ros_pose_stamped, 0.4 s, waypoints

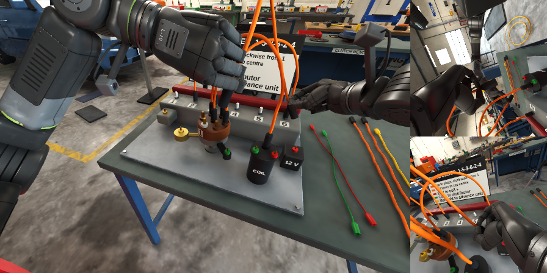R 567 -217 229, 43 66 -62, 83 -55 -1, 0, tips 18 38 108, 19 53 109, 7 45 63, -10 42 56, -22 42 51. L 448 -56 341, 45 -78 -44, 87 50 -1, 0, tips 18 -36 106, 20 -54 108, 7 -46 62, -10 -43 56, -22 -42 50. Base. Head 0 30. Camera 171 -2 448, 77 0 -64, 0 -100 0
right_pose: {position: {x: 0.5667, y: -0.2172, z: 0.2294}, orientation: {x: -0.793, y: -0.424, z: -0.384, w: 0.210}}
right_gripper: {position: 0.0000}
right_thumb: {thumb_x: 0.0179, thumb_y: 0.0376, thumb_z: 0.1076}
right_index: {index_x: 0.0191, index_y: 0.0527, index_z: 0.1095}
right_middle: {middle_x: 0.0067, middle_y: 0.0448, middle_z: 0.0631}
right_ring: {ring_x: -0.0097, ring_y: 0.0425, ring_z: 0.0565}
right_little: {little_x: -0.0222, little_y: 0.0415, little_z: 0.0512}
left_pose: {position: {x: 0.4475, y: -0.0561, z: 0.3406}, orientation: {x: 0.423, y: 0.734, z: -0.268, w: 0.458}}
left_gripper: {position: 0.0000}
left_thumb: {thumb_x: 0.0184, thumb_y: -0.0364, thumb_z: 0.1063}
left_index: {index_x: 0.0198, index_y: -0.0538, index_z: 0.1085}
left_middle: {middle_x: 0.0067, middle_y: -0.0455, middle_z: 0.0623}
left_ring: {ring_x: -0.0101, ring_y: -0.0432, ring_z: 0.0558}
left_little: {little_x: -0.0221, little_y: -0.0419, little_z: 0.0505}
base: {forward: 0.0000, left: 0.0000, turn_left: 0.000}
head: {pan: -0.002, tilt: 0.523}

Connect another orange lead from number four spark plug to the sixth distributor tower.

right_pose: {position: {x: 0.6284, y: -0.1948, z: 0.2193}, orientation: {x: -0.741, y: -0.407, z: -0.464, w: 0.262}}
right_thumb: {thumb_x: 0.0194, thumb_y: 0.0536, thumb_z: 0.0976}
right_index: {index_x: 0.0225, index_y: 0.0372, index_z: 0.0979}
right_middle: {middle_x: 0.0067, middle_y: 0.0447, middle_z: 0.0637}
right_ring: {ring_x: -0.0107, ring_y: 0.0435, ring_z: 0.0554}
right_little: {little_x: -0.0219, little_y: 0.0416, little_z: 0.0512}
left_pose: {position: {x: 0.5030, y: -0.0390, z: 0.3111}, orientation: {x: 0.400, y: 0.714, z: -0.283, w: 0.500}}
left_gripper: {position: 0.0004}
left_thumb: {thumb_x: 0.0191, thumb_y: -0.0505, thumb_z: 0.0983}
left_index: {index_x: 0.0213, index_y: -0.0398, index_z: 0.0994}
left_middle: {middle_x: 0.0067, middle_y: -0.0455, middle_z: 0.0624}
left_ring: {ring_x: -0.0106, ring_y: -0.0427, ring_z: 0.0553}
left_little: {little_x: -0.0215, little_y: -0.0415, little_z: 0.0507}
base: {forward: 0.0000, left: -0.0001, turn_left: 0.000}
head: {pan: -0.004, tilt: 0.525}
